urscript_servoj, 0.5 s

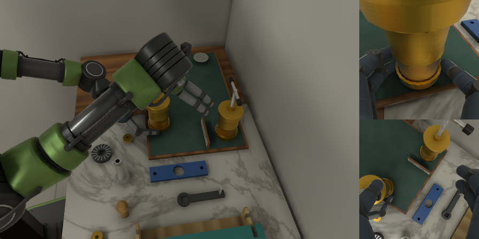R joints -16 1 112 38 -92 74, 528 -28 212, 52 13 -85, 45 -88 14, 108, tips 0 -63 146, 12 61 147, -12 62 146. L joints -3 -15 80 77 -59 -4, 468 65 34, 83 -36 -42, -44 -89 -11, 63, tips 0 40 145, 12 -43 147, -12 -39 148. Torso joints 763. Base. Camera 344 -478 720, 22 59 -78, 94 -33 1
servoj([-0.2740, 0.0259, 1.9513, 0.6564, -1.6051, 1.2834]) # right
rq_move(37) # right
set_thumb([0.000, -0.063, 0.146]) # right
set_index([0.012, 0.061, 0.147]) # right
set_middle([-0.012, 0.062, 0.146]) # right
servoj([-0.0494, -0.2666, 1.4039, 1.3496, -1.0222, -0.0769]) # left
rq_move(127) # left
set_thumb([0.000, 0.040, 0.145]) # left
set_index([0.012, -0.043, 0.147]) # left
set_middle([-0.012, -0.039, 0.148]) # left
set_torso([0.763])
set_base([0.000, 0.000, 0.0000])

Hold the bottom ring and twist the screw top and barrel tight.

servoj([-0.3688, -0.0863, 2.0697, 0.6699, -1.6407, 1.2482]) # right
rq_move(40) # right
set_thumb([0.000, -0.061, 0.146]) # right
set_index([0.012, 0.062, 0.147]) # right
set_middle([-0.012, 0.063, 0.147]) # right
servoj([-0.0488, -0.2661, 1.4030, 1.3520, -1.0223, -0.0754]) # left
rq_move(157) # left
set_thumb([0.000, 0.029, 0.143]) # left
set_index([0.012, -0.042, 0.147]) # left
set_middle([-0.012, -0.022, 0.146]) # left
